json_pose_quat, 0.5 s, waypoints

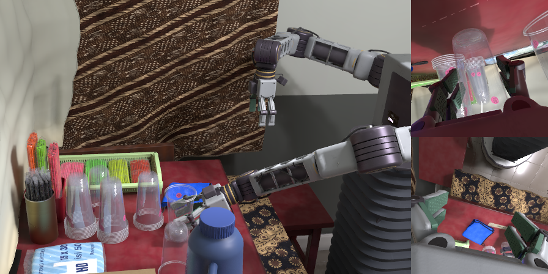R 516 -174 262, 0 0 -100, 0 100 0, 112. L 822 101 74, 91 -1 -42, 0 100 0, 72. Camera 993 1323 930, -17 -89 -43, -98 17 4
{"right": {"position": [0.516, -0.174, 0.262], "rotation": [0.001, 0.000, -1.000, 0.000], "gripper": 0.112}, "left": {"position": [0.822, 0.101, 0.074], "rotation": [0.539, 0.001, 0.842, -0.003], "gripper": 0.072}}

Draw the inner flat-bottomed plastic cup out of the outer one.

{"right": {"position": [0.518, -0.172, 0.262], "rotation": [0.001, -0.002, -1.000, 0.000]}, "left": {"position": [0.821, 0.101, 0.077], "rotation": [0.539, 0.001, 0.842, -0.002], "gripper": 0.069}}
